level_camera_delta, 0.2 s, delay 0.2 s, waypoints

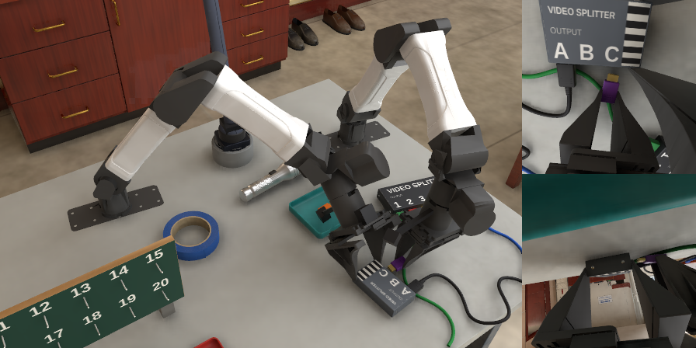R 195 770 590, 44 66 -62, 82 0 58, 60. L 271 771 607, -12 99 -6, -49 -1 87, 19. Camera 791, 0 67 74, 100 0 0

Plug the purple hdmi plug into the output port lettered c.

R500500500500499500490 L489501496499500500490
